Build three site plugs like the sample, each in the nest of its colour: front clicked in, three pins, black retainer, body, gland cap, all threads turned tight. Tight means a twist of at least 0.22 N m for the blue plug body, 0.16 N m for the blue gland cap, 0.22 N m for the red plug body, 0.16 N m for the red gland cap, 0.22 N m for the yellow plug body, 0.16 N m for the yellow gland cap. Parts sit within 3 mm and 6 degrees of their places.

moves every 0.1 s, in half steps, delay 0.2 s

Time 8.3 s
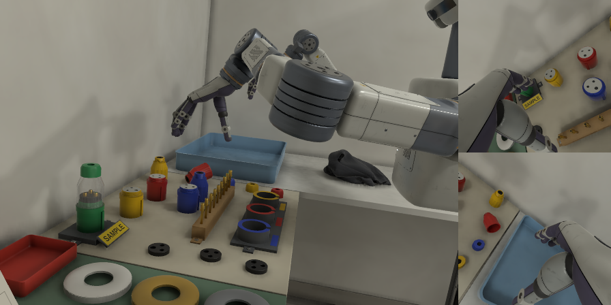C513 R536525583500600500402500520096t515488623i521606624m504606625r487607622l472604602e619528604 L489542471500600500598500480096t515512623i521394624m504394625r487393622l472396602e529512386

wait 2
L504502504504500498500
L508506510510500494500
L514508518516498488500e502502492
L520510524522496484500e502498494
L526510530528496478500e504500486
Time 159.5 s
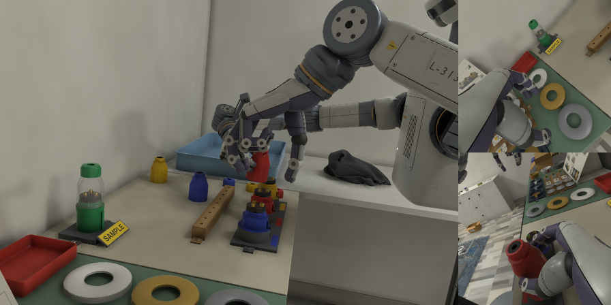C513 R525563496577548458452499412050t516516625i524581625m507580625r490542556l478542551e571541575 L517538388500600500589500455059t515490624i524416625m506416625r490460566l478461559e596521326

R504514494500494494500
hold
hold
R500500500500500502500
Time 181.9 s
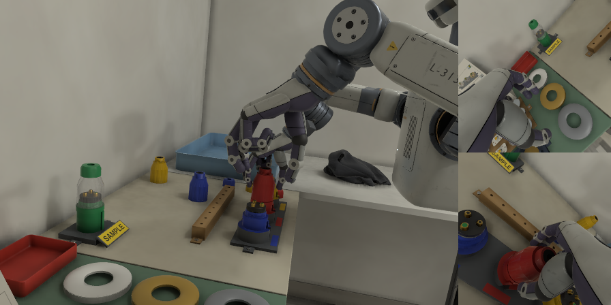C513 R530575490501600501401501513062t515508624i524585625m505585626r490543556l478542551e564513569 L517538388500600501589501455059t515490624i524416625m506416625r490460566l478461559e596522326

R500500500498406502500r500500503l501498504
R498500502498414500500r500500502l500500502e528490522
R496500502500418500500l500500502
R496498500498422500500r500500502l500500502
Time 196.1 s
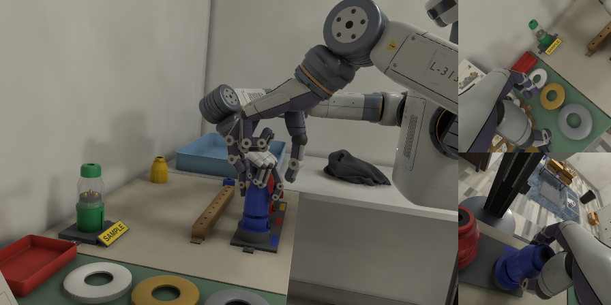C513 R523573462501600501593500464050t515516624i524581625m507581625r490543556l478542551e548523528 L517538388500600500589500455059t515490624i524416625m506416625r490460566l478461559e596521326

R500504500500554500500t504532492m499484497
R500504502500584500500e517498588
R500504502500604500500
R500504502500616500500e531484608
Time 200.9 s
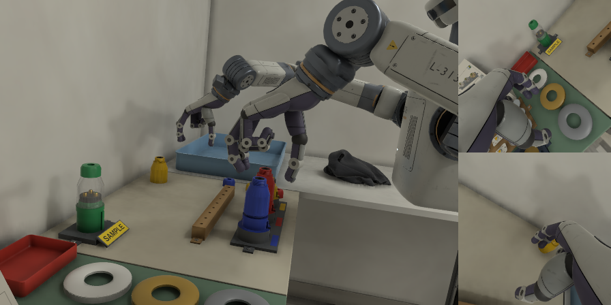C513 R480555520500600499406500534076t515501625i524592626m506592626r490541566l479539560e565505569 L518538388500600500589501455059t515490624i524416625m506416625r490460566l478461559e596521326

R431500593500490500500
R431500591500490500500
R433500589502492502500
R439502579502492502500
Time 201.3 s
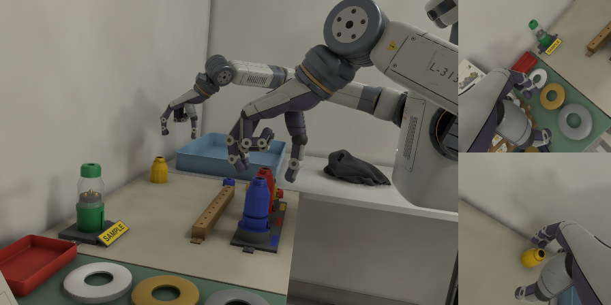C513 R468555537500600500404500528076t515501625i524592626m506592626r490541566l479539560e565510570 L518538388500600500589501455059t515490624i524416625m506416625r490460566l478461559e596522326

R451516564
R464536548500494500500
R476566528
R486582516e490536484
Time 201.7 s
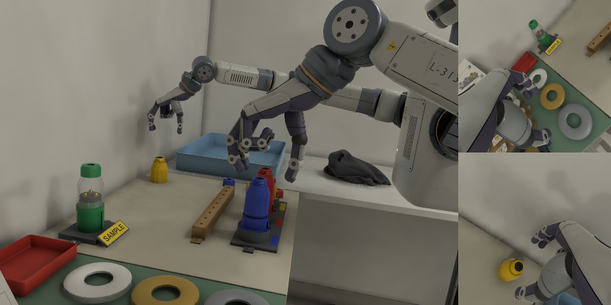C513 R454556556500600500403500522076t515501625i524592626m506592626r490541566l479539560e560514563 L518538388500600500589500455059t515490624i524416625m506416625r490460566l478461559e596522326

R492576508
R498552504502500502500
R500528498
hold
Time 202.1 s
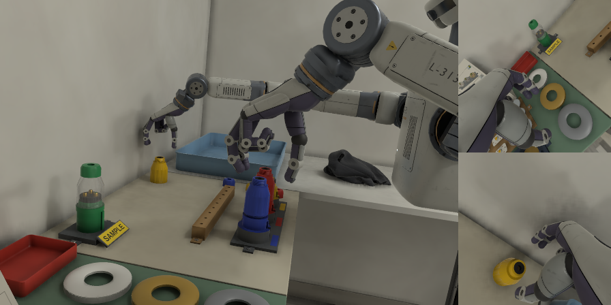C513 R451570560500600500402501520076t515501625i524592626m506592626r490541566l479539560e557521558 L517538388500600500589500455059t515490624i524416625m506416625r490460566l478461559e596522326

hold
R500502500t500501500m500499500
R500522500t500505500i500496500m500495500
R500544500
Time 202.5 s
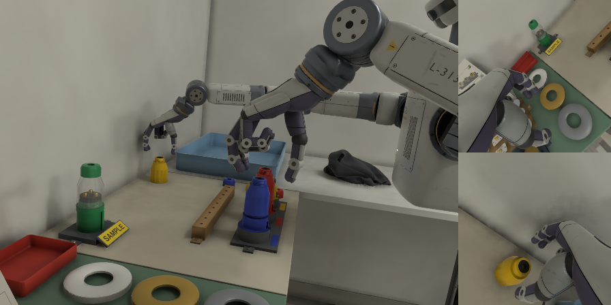C513 R451574560500600500402500520076t515501625i524592626m506592626r490541566l479539560e557523559 L518538388500600500589500455059t515490624i524416625m506416625r490460566l478461559e596522326

R500560500t500505500m500495500
R500562500t499503500i500496500
R500556498t500504500i500499500m500498500
R500544498t500512500i500495500m500494499r500500498l500500498
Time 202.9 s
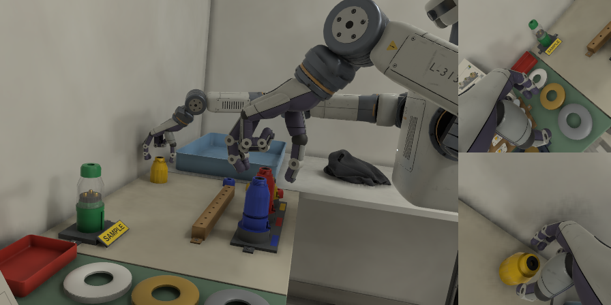C513 R451583560500600500402500520067t516506625i524589626m506587626r490541566l479539560e557527558 L517538388500600500589500455059t515490624i524416625m506416625r490460566l478461559e596522326

R500528500t500504500m500495500r500499500l500500501
Rt500504500m500495500r500500501l500500501
R500504500t500497500i500496500m501500500l500500501
Ri500496500
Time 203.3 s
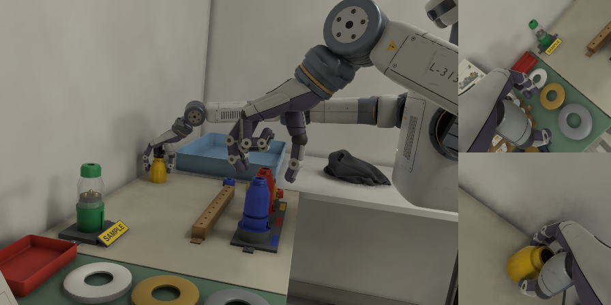C513 R451590560500600500402500520055t515513625i524584626m506583625r490540565l479539559e557531556 L517538388500600500589500455059t515490624i524416625m506416625r490460566l478461559e596522326

Ri500496500
Ri500495500
Rt500507500i500497500m500497500r500500499
Rt501520498i499492499m499491499r500500497l500500498
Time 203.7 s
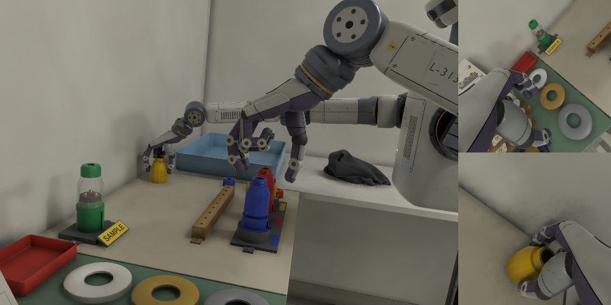C513 R451591560500600500402500520056t515510625i524580626m507582625r490540566l479539560e557532556 L517538388500600500589500455059t515490624i524416625m506416625r490460566l478461559e596522326

Rt502532494i499487498m499486497l501500497
Rt502531493i499484497m499486496r500500497
Rt503532492i499481496m500483496r500500497l501501497
R502492500498498500500r500500497
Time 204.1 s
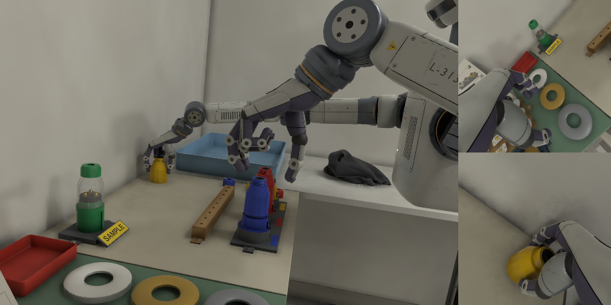C513 R451591560500600500402500520051t515514625i524579626m506580625r490540564l479539558e557532556 L518538388500600500589500455059t515490624i524416625m506416625r490460566l478461559e596522326

R504478498498496500500t503532492r500500497l500500498
R516464492500484500500i498483497r500500497l500500498
R534460484502468500500e533476564
R556462476500448500500t503533492m499485496r500501497l500501498e549480582
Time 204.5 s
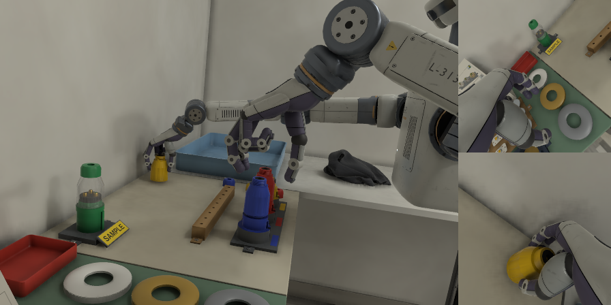C513 R451588560500600499402500518050t515513624i525578625m507579625r490540560l479540555e557531557 L517538388500600500589500455059t515490624i524416625m506416625r490460566l478461559e596522326

R572464469500434500500
R580466465500426500500
R582468461500422498500r499501499l500501498
R582472461498420498500
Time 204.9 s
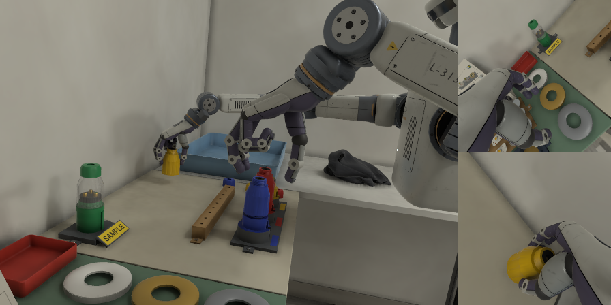C513 R463581554499600501402500480050t515514624i524578625m506579625r490541557l479541553e566528572 L518538388500600500589500455059t515490624i524416625m506416625r490460566l478461559e596522326

R582474461498420498500
R582476461498420500500r500501499e522504522
R582478461498420498500e518502514
R584478461500420498500e512498510
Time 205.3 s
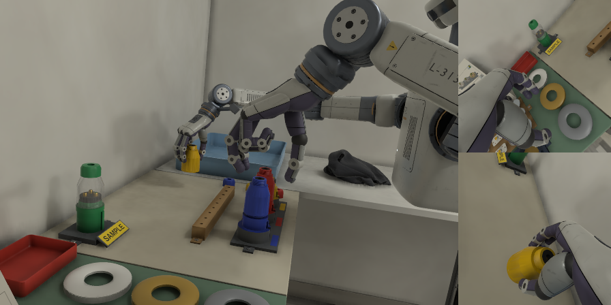C513 R480575547500600501427500432050t515514624i524578625m506579625r490542557l478542551e574529581 L517538388500600501589501455059t515490624i524416625m506416625r490460566l478461559e596522326

R582478461500420498500
R582478461498422498500
R582480461498420498500
R582480461500420498500
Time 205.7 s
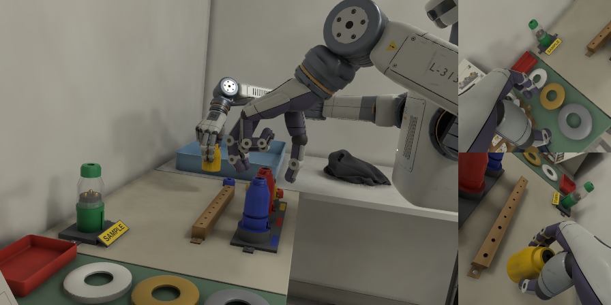C513 R496570539499600501474500404050t515514624i524578625m506579625r490543556l478542551e577529584 L518538388500600500589500455059t515490624i524416625m506416625r490460566l478461559e596522326

R582480459500420498500e490492492
R584480459500420498500e490492492
R584480461500420498500e488494490
R582482461500420498500e486494488
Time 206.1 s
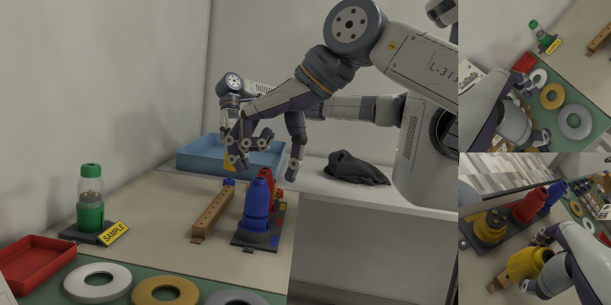C513 R513566531499600500528500404050t515514624i524578625m506579625r490543556l478542551e577529584 L517538388500600500589500455059t515490624i524416625m506416625r490460566l478461559e596522326

R580486461500422498500
R572490465500432498500
R556496472500446498500e486488488
R538504480500462498500e492478494
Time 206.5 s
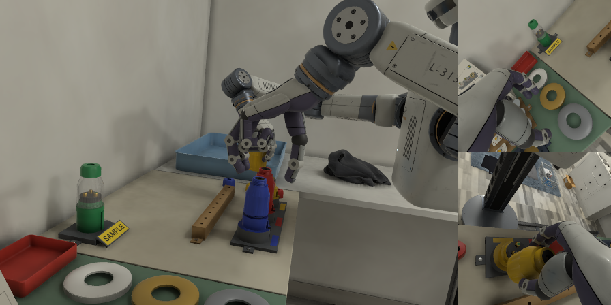C513 R530563524499600500574501432050t515514624i524578625m506579625r490543556l478542551e575528582 L518538388500600500589500455059t515490624i524416625m506416625r490460566l478461559e596522326

R520512490500480498500
R508514496
R502510498498498498500
hold
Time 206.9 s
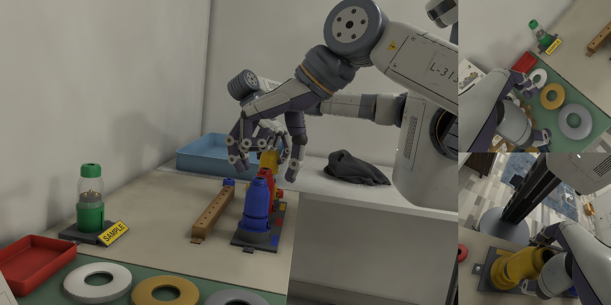C513 R537564520500600500587500451050t515514624i524578625m506579625r490543556l478542551e573525581 L518538388500600500589501455059t515490624i524416625m506416625r490460566l478461559e596521326

hold
hold
R500504500t504533492i497482497
R500508500500500502500
R502514500
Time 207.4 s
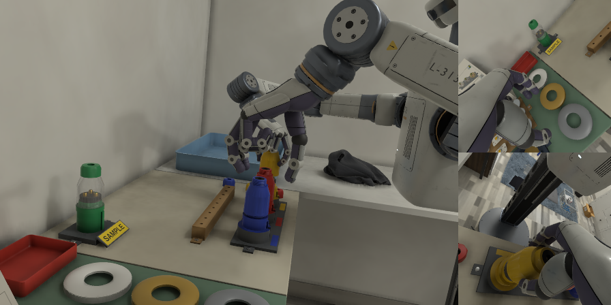C513 R537565520500600500587499452050t515514624i524578625m506579625r490543556l478542551e573526580 L518538388500600500589500455059t515490624i524416625m506416625r490460566l478461559e596522326

R502518502
R500522502498500500500
R500524500
R500524500
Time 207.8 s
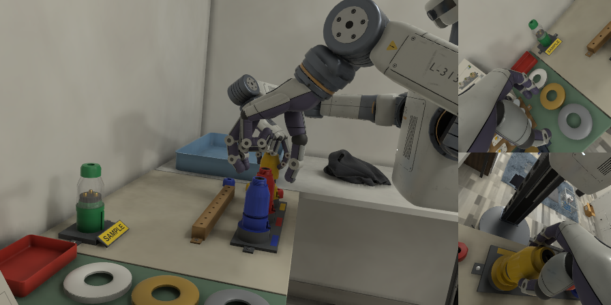C513 R537568520500600500588500452050t516514625i523579626m506579625r490543556l478542551e574528581 L518538388500600500589500455059t515490624i524416625m506416625r490460566l478461559e596522326

R500520500
R500512500t501533492m501485496
hold
hold
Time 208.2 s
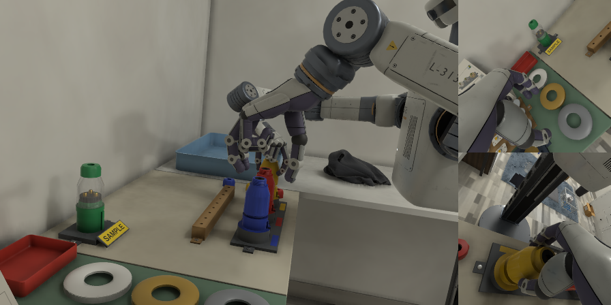C513 R537572520500600499587500452050t516514625i523579626m506579625r490543556l478542551e574530581 L517538388500600500589500455059t515490624i524416625m506416625r490460566l478461559e596522326

R500502498500526500500 Lt500507500i500493500m500494500
R500502498500554500500e536498532
R500502498500584500500
R500502498500604500500 Lm500498500
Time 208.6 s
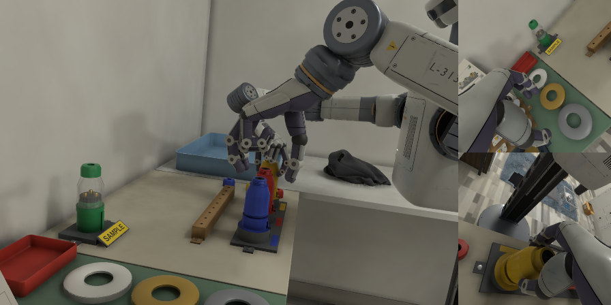C513 R537573520500600499585500447050t516513625i523578626m507579625r490543556l478542551e575531582 L517538388500600500589500455062t515492624i524415625m506415625r490460566l478461559e596521326

R500502498500616500500e585496559
R500502498498618502500
R498502498498614502500
R498500498498610502500
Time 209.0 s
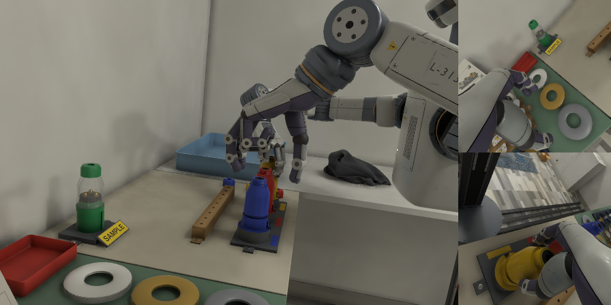C513 R537573520499600500534500406050t515513625i523578626m507579625r490543556l478542551e588530592 L518538388500600500589501455073t515497624i524409625m506410625r490460566l478461559e596522326

R498500498498604500500e560480527
R498500498498596500500
R498500498500590500500
R498500498500590500500
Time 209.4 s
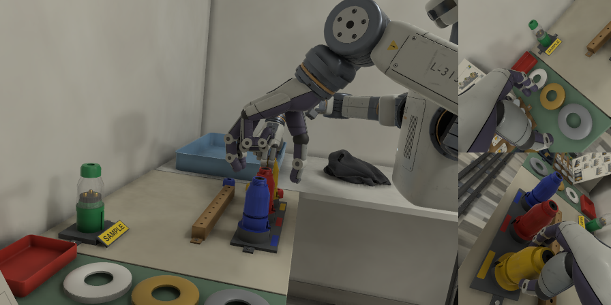C513 R537573520499600501458500409050t515513625i523578626m507579625r490543556l478542551e603527600 L518538388500600500589501455073t515497624i524409625m506410625r490460566l478461559e596521326

R498500498500590500500
R498500500500594500500
R498500500500600500500
R498502500500608500500t505533492
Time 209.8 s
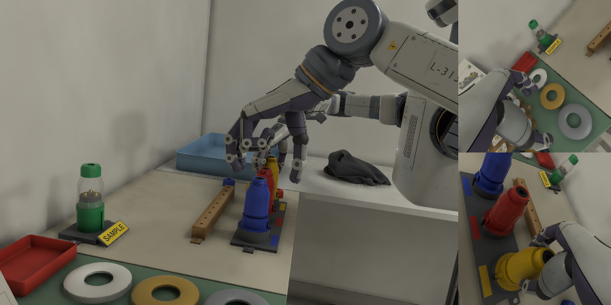C513 R537573520499600501413500451050t513513624i523578626m507579625r490543556l478542551e605526600 L518538388500600500589500455073t515497624i524409625m506410625r490460566l478461559e596521326

R496502500500612500500
R498500500500608500500e393514429 L500496508500496500500
R498500500502590498500e409486435 L502488522500492500500
R498500500502562498500t503519497i499490498m500491498e438466455 L504490546500486500500
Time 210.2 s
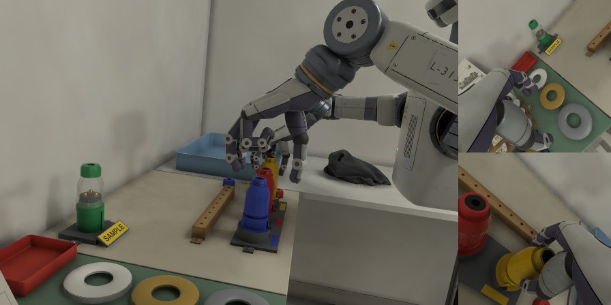C513 R537573520499600500402499522050t514513624i523578626m507579625r490543556l478542551e590530593 L518538388500600500589500455073t515497624i524409625m506410625r490460566l478461559e596521326

R500500500502534498500t501502500i500499500m500499500e464464472 L507500576500478500500
R500500500502502498500t501498500i500502500m500502500e494464500 L509516598500470500500
R500500502502468498500t501496500i500504500m500504500e522468520 L509526610500466500500
R500500502500436498500t501493500i500507500m500507500r500499502l500499501 L509532612500466500500e390462549
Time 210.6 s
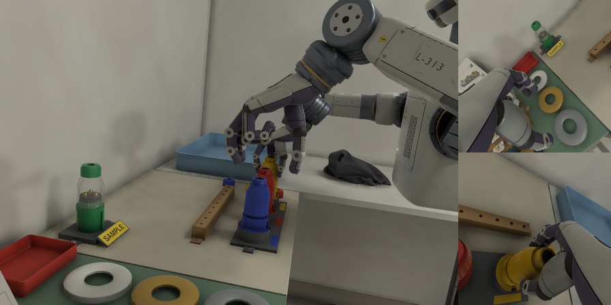C513 R536573520499600501423499564051t513513624i524579625m507580625r490543556l478542551e577525584 L518537397500600500593500463073t515497624i524409625m506410625r490460566l478461559e590519328

R502500502500408498500t501495500r500499504l500499504 L509536612500466500500e379458567
R502500502500392500500t501498500i500503500m500501500l500499503e607508567 L509536612500466500500e375456583
R502500502500388502500t501501500r500499506l501499505 L509536606500466500500
R500500502498394500500t500502500i500499500m499498500 L509536598500468500500
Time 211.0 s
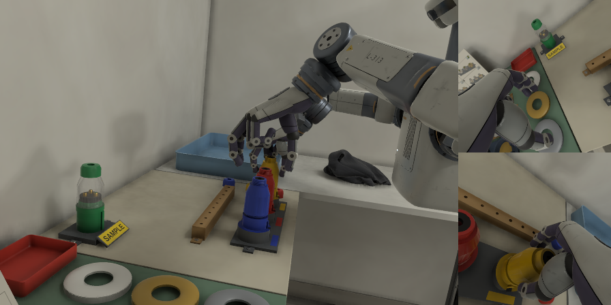C513 R536573520500600501405500530064t514507624i524585626m507586625r490542558l478541552e586521591 L520543419500600500599500486073t515497624i524409625m506410625r490460566l478461559e568512337

R500500502498402500500t500502500r500499505l500500503 L507534590502472500500
R500500502498408500500r500500502l500500502 L507532584502474498500
R498498502498412502500r500500502l500500502 L505530578500476498500e435482607
R498498502498414502500 L507532576500476500500e451462608
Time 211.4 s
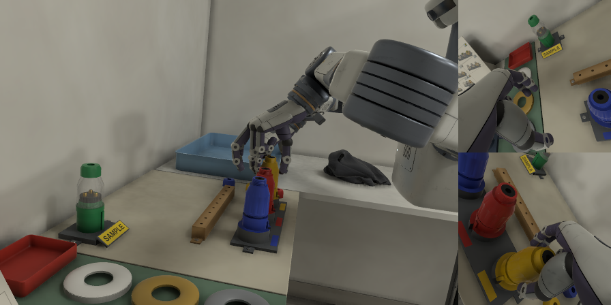C513 R537573520500600501410501457062t515508624i524585626m506585625r490540564l478540557e603522600 L522551440500600500600500508073t515497624i524409625m506410625r490460566l478461559e545506358

R498500500498414500500 L507532572500478500500e465454604
R500502500500406500500 L505532560500482500500e473472588
R498500500500396500500l501499501 L504534544500486500500t500496500i500504500m500502500e481484568
R500500498500390500500 L502544524502492500500t500494500i500506500m500505500e488502542
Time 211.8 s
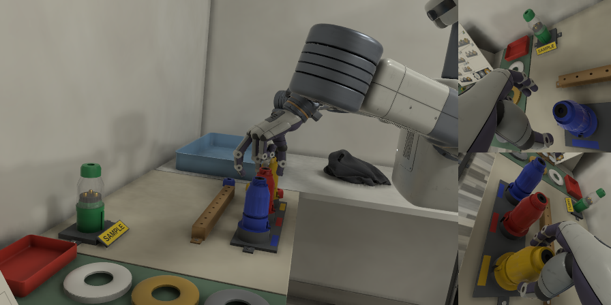C513 R537573520499600501451500413062t515508624i524585626m506585625r490540566l478540559e604522600 L523557455500600500597500525073t515497624i524409625m506410625r490460566l478461559e534500380

R500500498500384500500 L500554510502496500500e490518522
R500500498502384500500 L500558500t500495500m500502500e490530510
R500500498502382500500t500502500i500498500m500498500 L500552498t500499500i500502500m500501500e492528508
R500500500502396500500t500505500i500496500m500495500 L500534500t500495500i500506500m500505500
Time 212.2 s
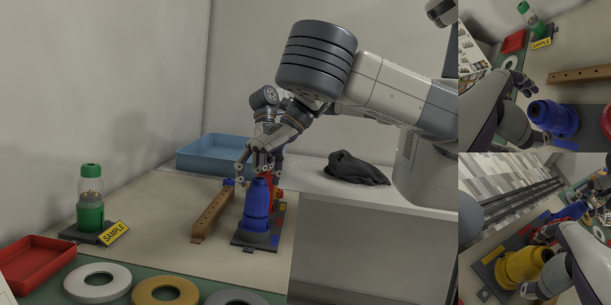C513 R537573520499600500524500403062t515508624i524585626m506585625r490540566l479539560e590525594 L524566462500600500595500532063t515493624i524414625m506413625r490460566l478461559e530500390

R500500500502416498500i500496500 L500516500500502500500t500495500
R500500500502448500500t500505500i500495500m500495500 L500502500i500505500m500505500
R502502500502476500500t500504500i500495500m500496500 Lt500501500i500503500m500505500
Rt500507499i500496499m500497499l500500499 Lt500494500m500502500
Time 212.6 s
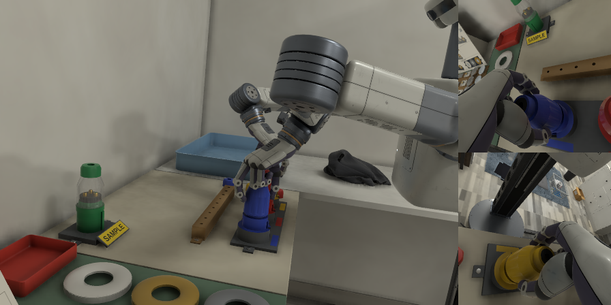C513 R537573520500600499582500443055t515512624i524582626m506581625r490540566l479539560e575526583 L524573462501600500595500531055t515489624i524419625m506417625r490460566l478461559e529504392

Rt501520497i499491499m500492498r500500497l500500498 Lt500485499i499506500m500505499r500500497l501500498
Rt502531493i499486498m500487496l501500497 Lt501477497i499510499m500509498
R500500502500508500500t503540489i498481497m500482495r500500497 L500500500500508500500t502469494i499515498m500513497r500500497l501500497
R500500502500530500500t504541487i498479496m500481494r500500497l501501497 L500500500500530500500t504455485i498523495m499521493r500500497
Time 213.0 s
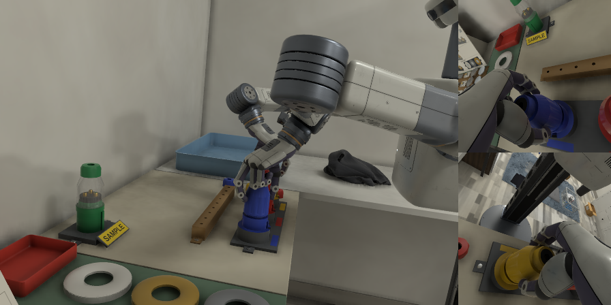C513 R537573520500600500588500452051t515513624i524580625m506579625r490540565l479539559e573526581 L524573461500600500595500531052t515488624i524421625m506420625r490460566l479461559e529504391

R500500500500558500500t505541487i498478495m500479494r500500497 L500500500500558500500t503457486i498522495m499520494r500500497l500500498
R500500500500588500500t505537490i499480496m500481495l500500498 L500500500500586500500t503458487i498522495m499521494r500500497l500500498e529498414
R500500500500606500500t505530493i499484497m500484496r500500497l500500498 L500500500500606500500t502463489i498519496m500518495r500500497l500499498
R500500502500612502500t504523496i499488499m500488498l500500498e588494557 L500500500500612500500t501471493i499515497m501514496l501499498e549504392
